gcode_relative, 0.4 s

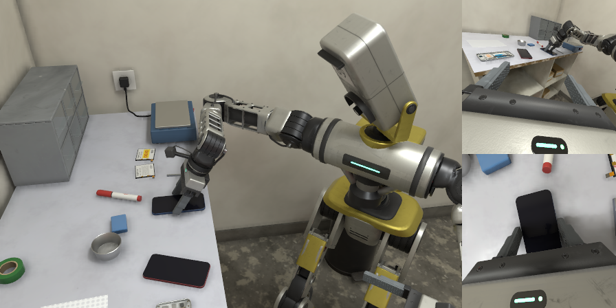R 355 -426 17, 35 -35 -87, -71 -70 0, 71. L 441 120 119, 2 -100 -7, -100 -2 -2, 110. Camera 936 186 741, -67 -49 -56, -59 81 0

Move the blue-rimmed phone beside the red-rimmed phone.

T1 G91 G1 X17.6 Y22.7 Z26.8 A0.1 B0.2 C-4.4 S60.0
